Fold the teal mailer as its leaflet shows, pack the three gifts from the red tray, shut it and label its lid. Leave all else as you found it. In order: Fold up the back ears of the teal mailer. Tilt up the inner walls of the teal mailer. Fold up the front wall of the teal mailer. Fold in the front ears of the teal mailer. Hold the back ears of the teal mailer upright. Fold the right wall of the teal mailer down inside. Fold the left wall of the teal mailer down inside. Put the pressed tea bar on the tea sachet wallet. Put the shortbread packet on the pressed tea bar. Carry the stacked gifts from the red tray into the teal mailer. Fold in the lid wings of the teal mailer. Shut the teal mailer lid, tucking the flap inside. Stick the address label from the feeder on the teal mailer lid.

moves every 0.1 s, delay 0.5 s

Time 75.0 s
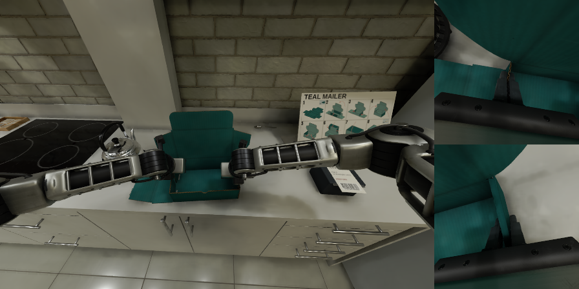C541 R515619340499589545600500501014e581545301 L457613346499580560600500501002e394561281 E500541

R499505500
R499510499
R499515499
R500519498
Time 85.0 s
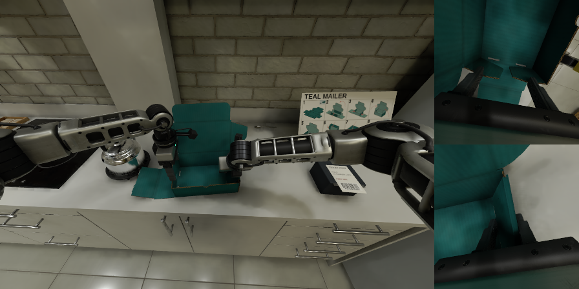C541 R512617347495589545599500511036e579544302 L458605339500600500509500400085e402543294 E500541

R500494504
R500489508500500500490
R504497511500501500492
R507508511500502500493
R509510508
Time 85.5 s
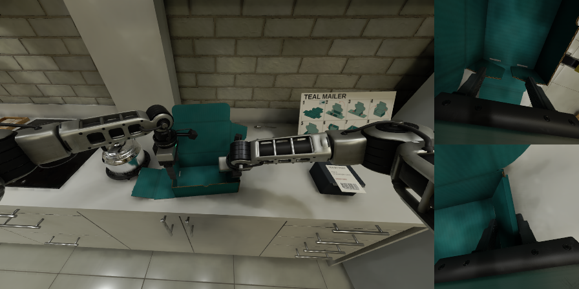C541 R512618347495589545599500511036e579544302 L458606340500600502509502400076e402544295 E500541

R508504504e504497499
hold
hold
hold
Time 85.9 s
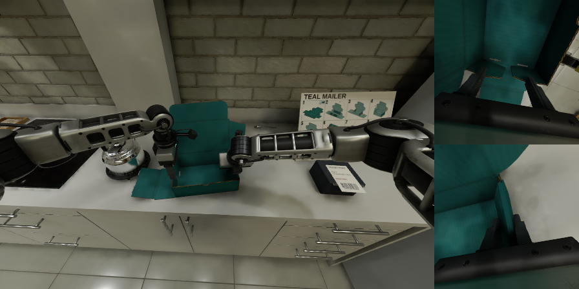C541 R512615349495589545599500510028e579543302 L458606340500600502509502400076e402544295 E500541

R504502502
hold
hold
hold
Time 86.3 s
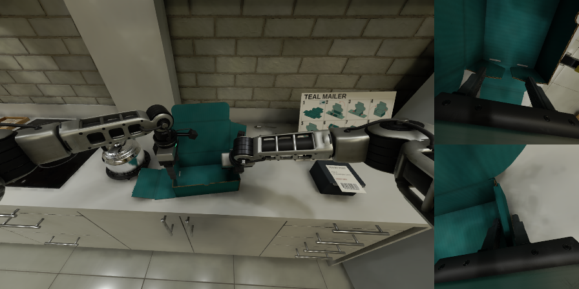C541 R514617351495589545600501509023e580543302 L458606340500600502509502400076e402544295 E500541

hold
R498501501500500499513 L499509498
R494501501 L499509498499500500493
R494501500500500500500
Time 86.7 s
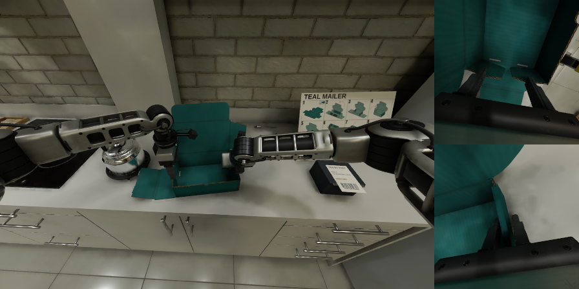C541 R515617351496589545600500509023e580543302 L458606340500600502509502400076e402544295 E500541

hold
hold
L499508498498500500494
hold
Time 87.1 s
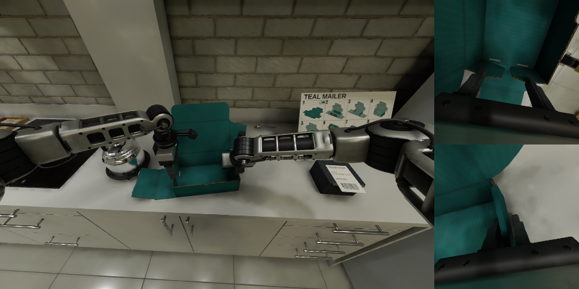C541 R515617351496589545600500509036e580543302 L458606340500600502509502400076e402544295 E500541

R500501501 L499508498
hold
R500501501500500500486
R503502501
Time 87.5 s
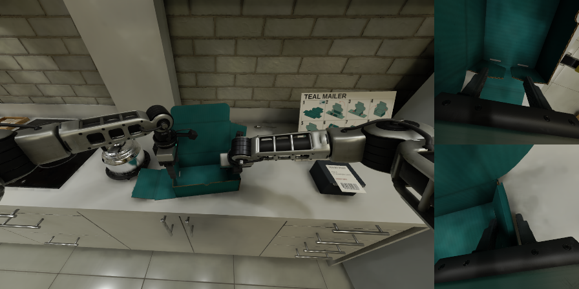C541 R513617350496589545600500509036e579544302 L458606339500600502509502400068e402544295 E500541

R506503501
R505503501
hold
hold
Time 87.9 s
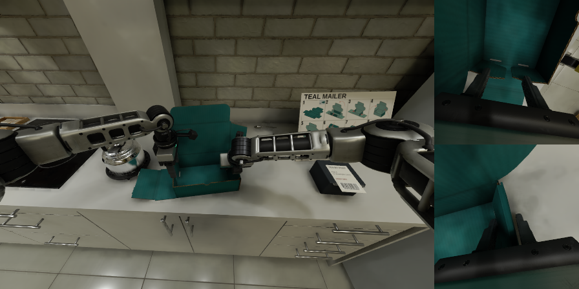C541 R513617351496589545600500509036e579544302 L458606340500600501509501400062e402544295 E500541

hold
hold
R499502501500498500500
R499503501500496500497
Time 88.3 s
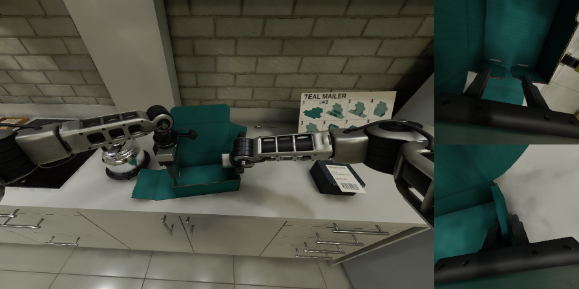C541 R515618351496589545600500509022e580544302 L458606339500600501509501400062e402544295 E500541

hold
R500501500500499499497
hold
R499501500499500500497
hold
R500500501500500500497
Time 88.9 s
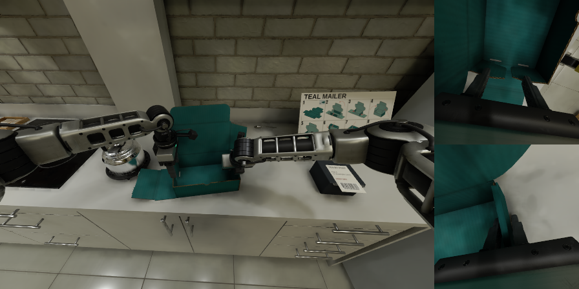C541 R514619351494589545599500512019e580544302 L458606339500600501509501400062e402544295 E500541

hold
R500500501500500500497
hold
R499501501
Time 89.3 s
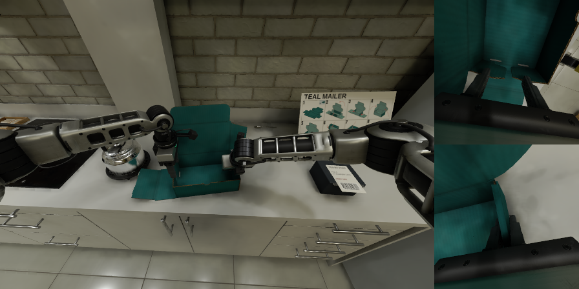C541 R514619351495589545599500513013e580544302 L458606339500600501509501400062e402544295 E500541

R499506500
R499512500
R499516499
R500519498499500499504
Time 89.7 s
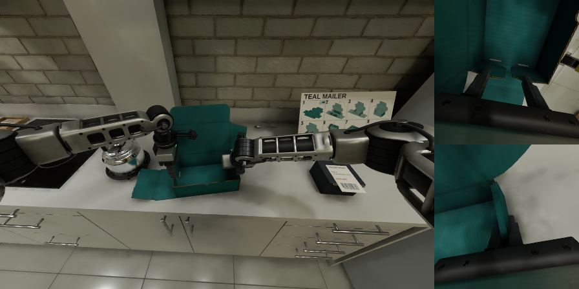C541 R515619351494589545599500513009e580544302 L458606339500600501509501400062e402544295 E500541

R502521498499500496500
R504519498500500492509
R506516499503501489500
R507514500504501488509
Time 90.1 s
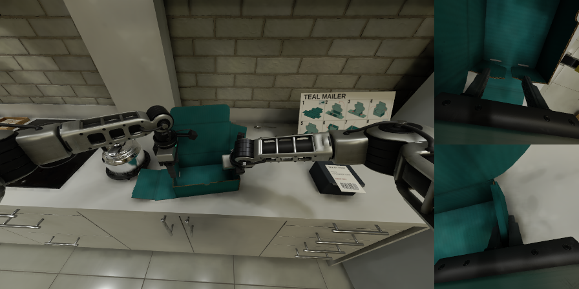C541 R514619351494589545599500513009e580544302 L458606340500600502509502400062e402544295 E500541

R507514500505501489500
R506514501505501490500
R505514501505501493500
R504514501505502495510
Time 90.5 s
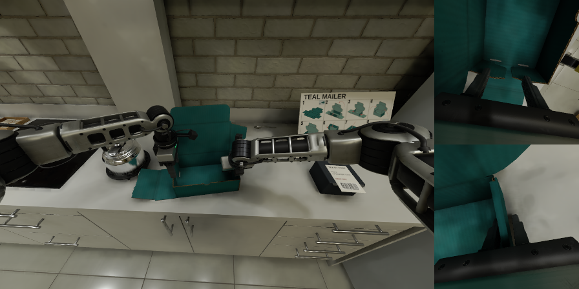C541 R515621351500590543599493514022e578545303 L458606340500600502509502400062e402544295 E500541

R504510501
R503506502
R502506502505501499500
hold
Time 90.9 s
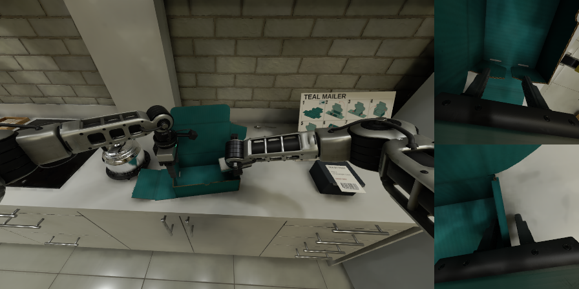C541 R517621351511589544597481515032e574544304 L458606340500600502509502400062e402544295 E500541

hold
hold
R501506502506501500497
R501504503508501500496e499501500
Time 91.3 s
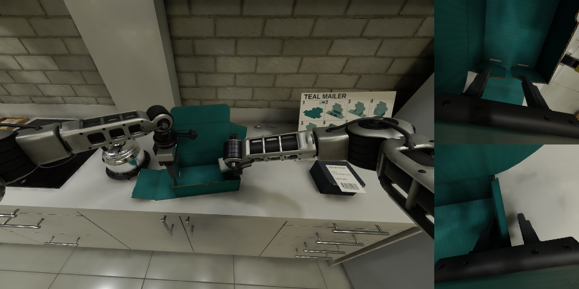C541 R517620351514589544597478514042e573544304 L458606340500600501509501400062e402544295 E500541

hold
R502507502505500500497
R502511502505500500500
R505515502507501499497
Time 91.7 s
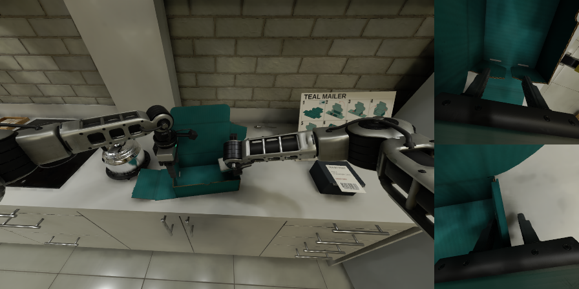C541 R517620351514588546597478514040e573544304 L458606340500600501509501400062e402544295 E500541

R506518502508502498500
R507521502508503498500
hold
R507521501
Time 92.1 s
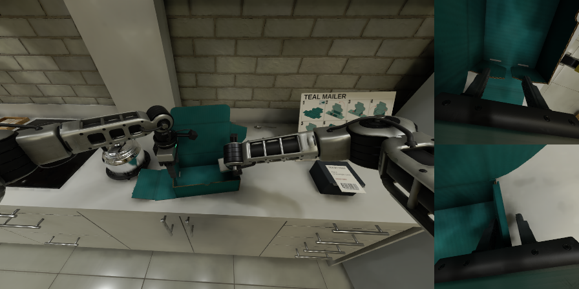C541 R517619352512586550597479513036e573543305 L458606340500600501509501400062e402544295 E500541

R506515500503502498497
R504510500500501498500
R505508500
R505507501503502498500
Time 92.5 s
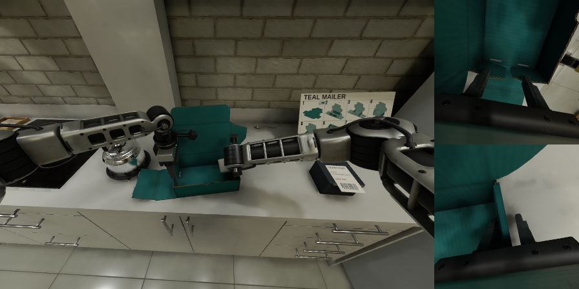C541 R517619352512584552597479513034e573544305 L458607340500600502509502400062e402544295 E500541

hold
hold
R501506501502501505497
R498505501500501511500
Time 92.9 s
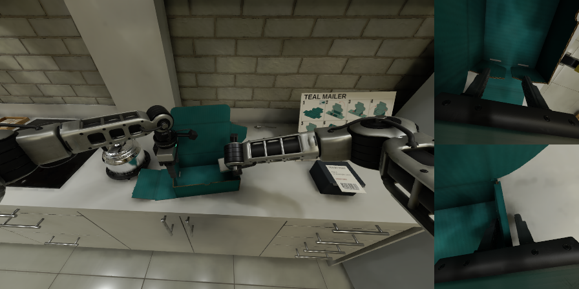C541 R517619351511586549597480514031e574543304 L458606340500600501509501400062e402544295 E500541

R496504501499500514497
R496503501499499514497
R498502501500499509497
R500503501501500503497
R501503501501500500497
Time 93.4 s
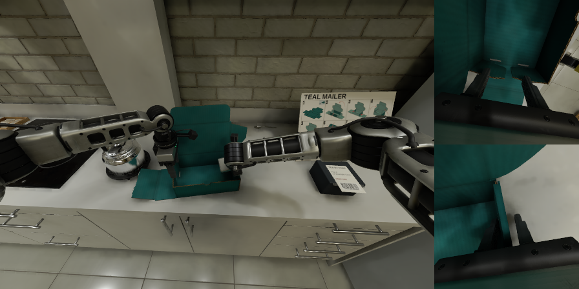C541 R517619351510586549598482512030e575543304 L458606340500600501509501400062e402544295 E500541

R501503501501499500497
R501503501501500500497
R501504501501500500497
R501504501500500500497
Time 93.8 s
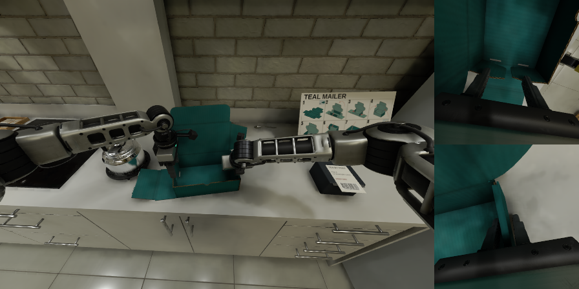C541 R514619351494588547599500513024e580545302 L458606339500600501509501400062e402544295 E500541

R501504501500500500497
R502503501501500499497
R502503501501500499497
R501503501501500500497
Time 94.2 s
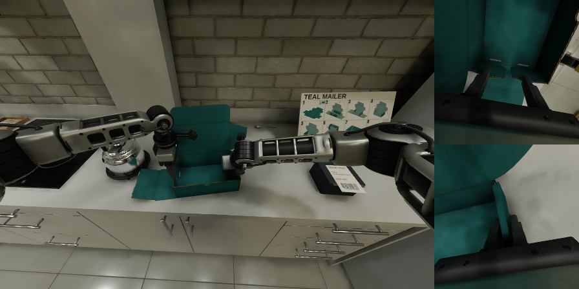C541 R514619351494588547599500513018e581545301 L458606339500600501509501400062e402544295 E500541

R501503501500500500496
hold
R500503500500500500497
R500503500500500500497
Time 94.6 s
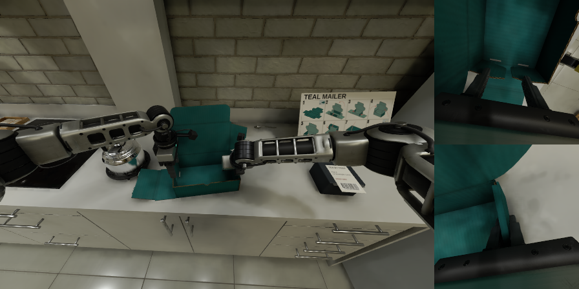C541 R514619351494588547599500513013e581545301 L458606339500600501509501400062e402544295 E500541

R500503500500500500497
R500503500500500500497
R500503500500500500497
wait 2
R500506501502500500500
R500510502504500500500
R500515503506500500507e498508499
R500520504508500501500e498512498
R500520504508500501500
R500519502505500500507
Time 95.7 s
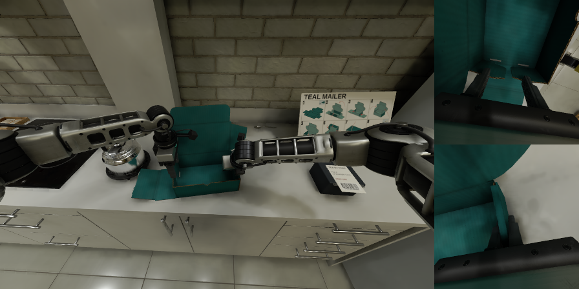C541 R515619351494588547599500513009e581545301 L458606339500600501509501400062e402544295 E500541

R500514501502500500500
R500509500500500500500 L500508499499500500500
R500507500499500500500
R500507500
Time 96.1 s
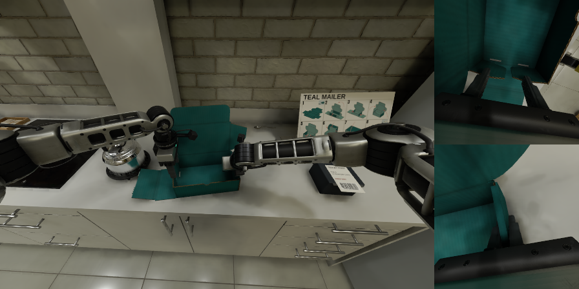C541 R514620352494586550599500512010e581545302 L458607340500600501509501400062e402544296 E500541

hold
hold
R502508501502500497531
R504508501503500494500
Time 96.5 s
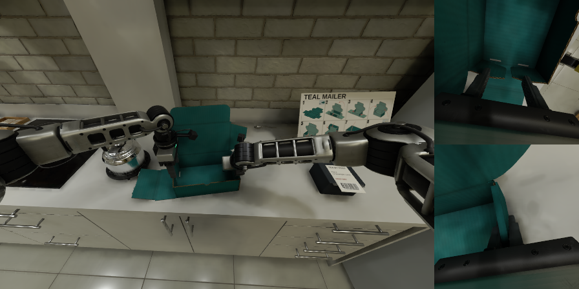C541 R515619352494587549599500512010e581545302 L458606340500600501509501400061e402544295 E500541

R507509502504501487500
R510510503505501483500
R507513503506501488500
R504517503507501495500
hold
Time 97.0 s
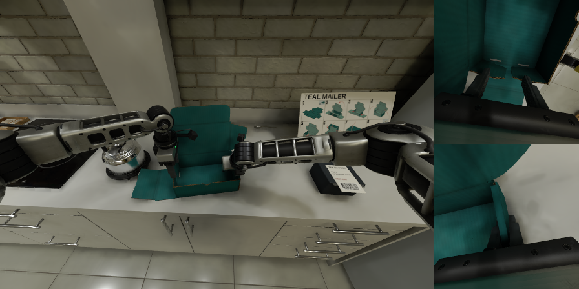C541 R515619352495587549599498513024e580545302 L458606340500600501509501400061e402544295 E500541

hold
R502512501502501499500
R502506500500501498500
R502504500501501498500
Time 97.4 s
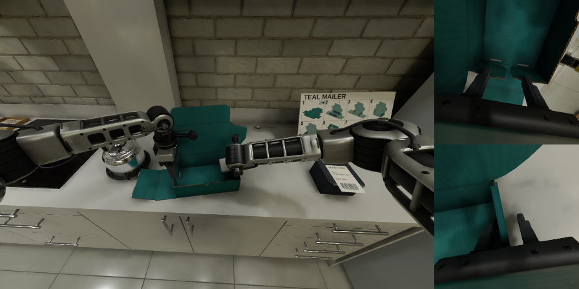C541 R517619352510585552597481512040e575544304 L458607340500600501509501400061e402544295 E500541

hold
R501504502503500500500
Re498498501
hold
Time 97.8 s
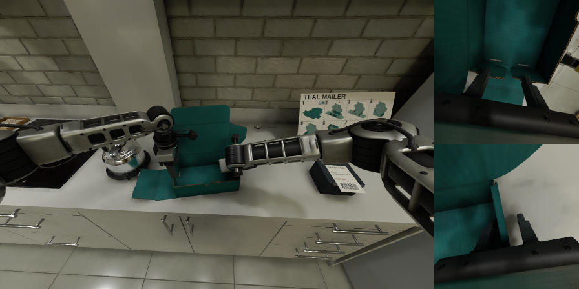C541 R517620352511585551597481512040e574544304 L458606340500600501509501400061e402544295 E500541

hold
R495502501497500508484 L499497497499498500500
R491500500494500515468 L499486493499496500500
R493500500496500514500 L501478488
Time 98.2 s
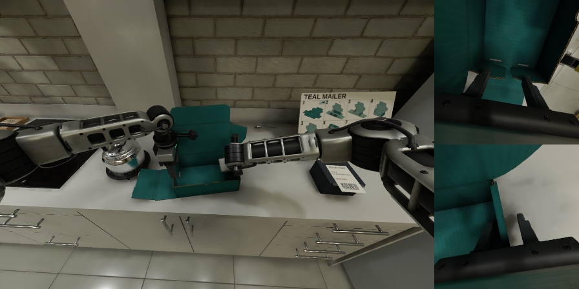C541 R518619352512586550597479512040e574544304 L458606339500600501509501400061e402544295 E500541

R500504498498500508500 L501479483500496499500
R509504495499500504500 L498488484500484493500
R520501490500500501497 L495497487499470487500
R526501487 L493500489498463484500
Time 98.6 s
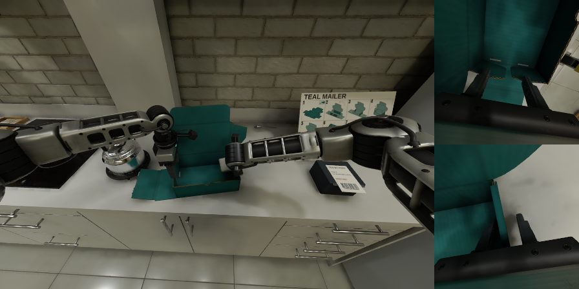C541 R517619351508587548598484513025e575543304 L458606339499600500510501400062e402544294 E500541

R527501487 L493500490498462483460
R527501487 L492500491499462483460e472500468
R526501487 L492500491499462483460e474499466
R526501488 L492499492499463483474
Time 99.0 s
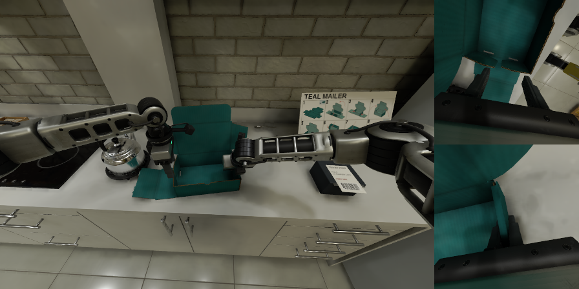C541 R516620350494589545599500513010e582544301 L458598332503600501522500402062e396541291 E500541

R525501488 L492499492499463483500
R515500492 L491499493499462484500
R505500497 L489500493498463484500
L480507492495469484500
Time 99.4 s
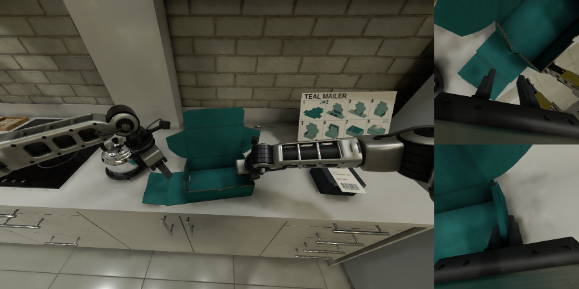C541 R528620345494589545599500513009e593543295 L455598328526596507569487429026e385543279 E500541

L471516491492478485500
L465525492490491488500
L466533494489501491500
L485540500492504494500
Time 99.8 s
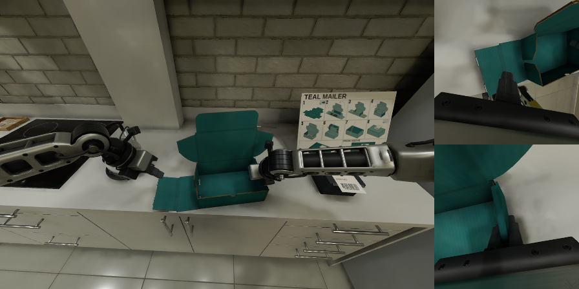C541 R537620340494589545599500513009e601542289 L451597325540588525591466475000e375543263 E500541

L506542505495504497500
L511528505
hold
L500501500
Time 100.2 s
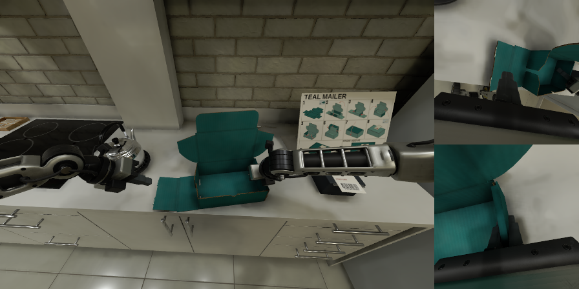C541 R537620340494589545599500513009e601542289 L440603321548582531584447509000e370540250 E500541

hold
R500501500 L500501500
L502505502
L504509504
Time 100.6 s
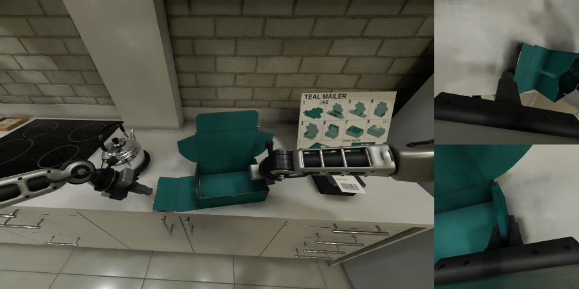C541 R537620340494589545599500513009e601542289 L438619322555581521581443510000e372546254 E500541

L507507504500500499500
L508503502500500498500
L509500501501500498500
L510498502501499497500
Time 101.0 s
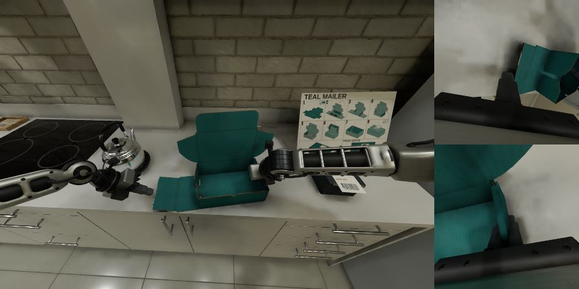C541 R537620340494589545599500513009e601542289 L438619322554581521581443510000e373546255 E500541

L513491504504497494500
L515484506508495491500
L517483507508494493500
L518485507507494498500e500495504
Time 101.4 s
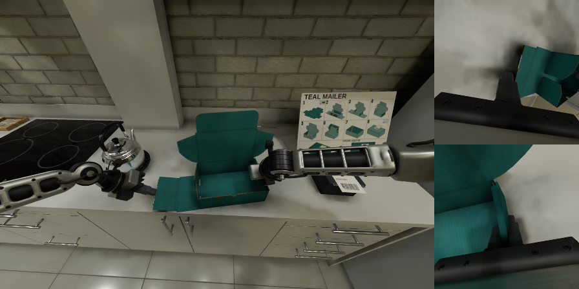C541 R537620340494589545599500513009e601542289 L441622324555581521581442510000e374548257 E500541

L521489507506495502500
L522491507506495504540
L525491506504497504500
L524491505501498505500
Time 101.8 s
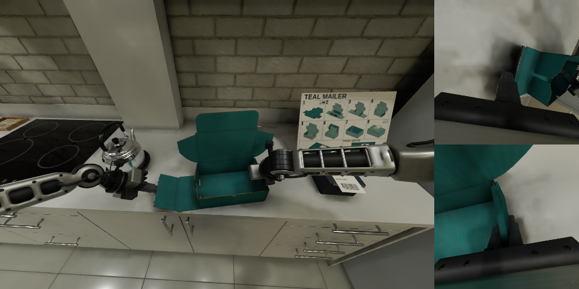C541 R537620340494589545599500513009e601542289 L446618325561574528575435509000e374549256 E500541

L527492505501499501500
L531493505501500495500
L533494505501500492500
L533494505501500493500
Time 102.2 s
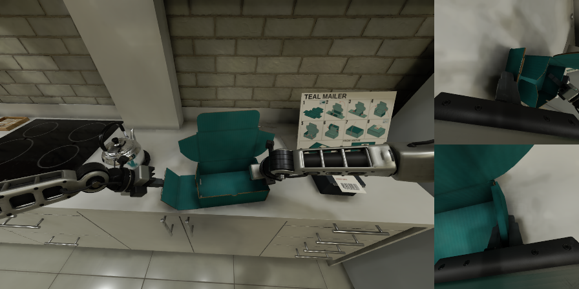C541 R538620340495589545599499512009e601542289 L454613328557572540575435509006e374548259 E500541

L532494504
L529495503500500501500e516510519
L522503502498500509500
L513511502498500517500
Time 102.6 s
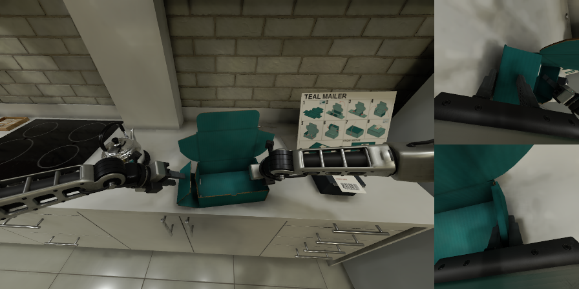C541 R537620340495589545599499512009e601542289 L465609330556571542575435509040e378552265 E500541

L505514501498500521500
L501512502499499522500
L500510502500498523500
L500510503501498523500e530498527
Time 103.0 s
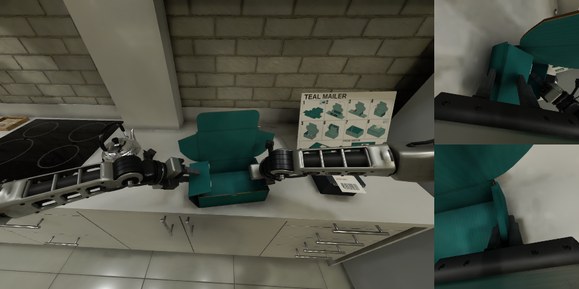C541 R537620340495589545599499512009e601542289 L479606331560568543572431509041e384558272 E500541

L500509504502498523500
L500509504503498523500
L500510503502499522500
L499510502501500520482
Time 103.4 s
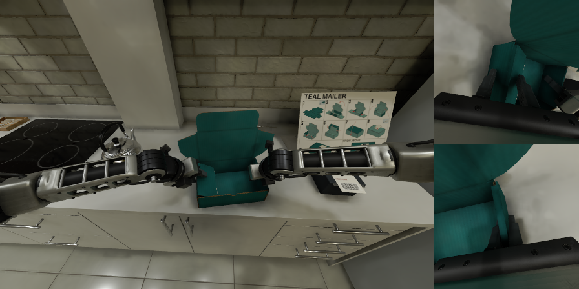C541 R537620340495589545599500512009e601542290 L482610332539582541588453510040e394560282 E500541

L494508500
L491508499500500502490
L491510499501499499490
L495510499502499500491
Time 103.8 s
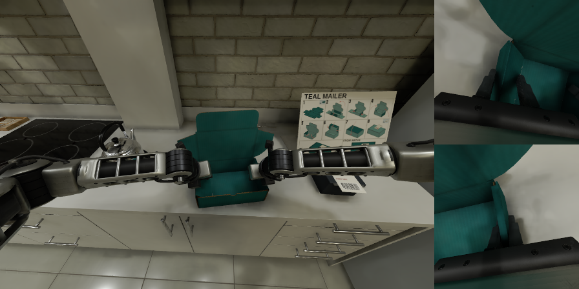C541 R537620340495589545599500512009e601542290 L483613333509589545598484512040e408559293 E500541

L497508499501500501484
L499507499500500500500
hold
hold
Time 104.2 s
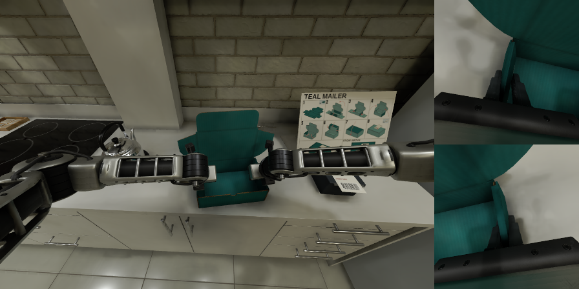C541 R537620340495589545599500512009e601542290 L481616334494589546599500512018e414560296 E500541

hold
hold
hold
hold
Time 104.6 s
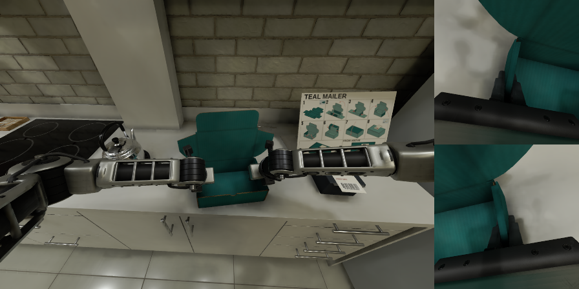C541 R537620340495589545599500512009e601542290 L480617334494588548599500512009e412560295 E500541

hold
L500511501502500500507
L500516503504500500500
L499521505506500501500
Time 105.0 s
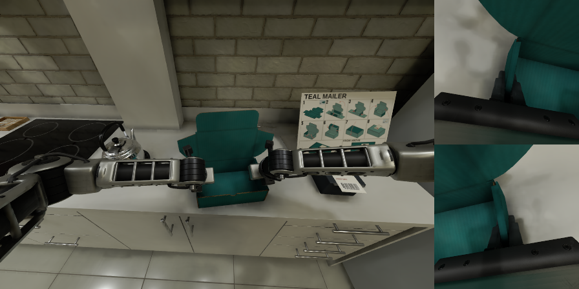C541 R537620340495589545599500512009e601542290 L480617334494588548599500512008e412560295 E500541

L499523505505500501507
L499523504505500501500
L498520504504500501530
L497515502501500503500
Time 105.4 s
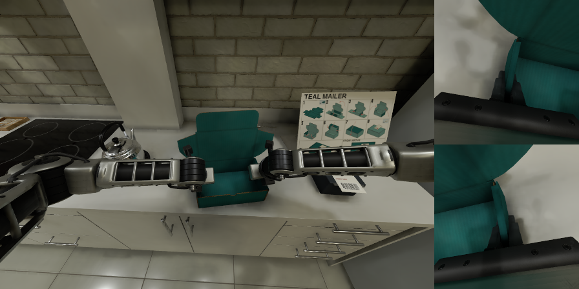C541 R537620340495589545599500512009e601542290 L480617334494587548599500511009e413560295 E500541

L495509502500499507500
L491506502501499514500
L489505503503498518500
L492510504506498513500
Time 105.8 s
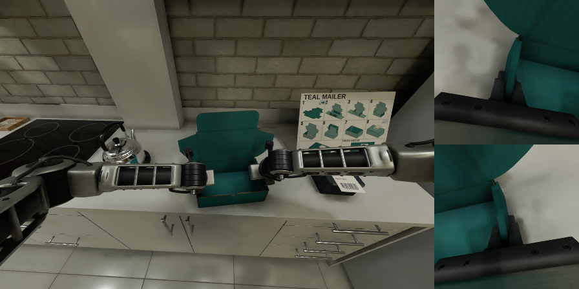C541 R537620341495589545599500512009e601542290 L480619335494585552599500512010e413562295 E500541

L495515505508499506500
L497517505507499502500
L497517503
L497511502502499501500e502501500
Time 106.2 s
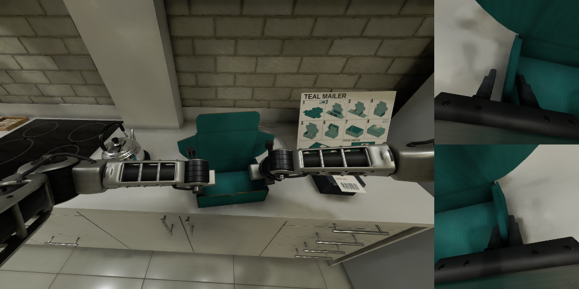C541 R537619340495589545599500512009e601542290 L479619334486587547599510511040e416561296 E500541

L497506501499499501500
L497504502501499502500
hold
hold
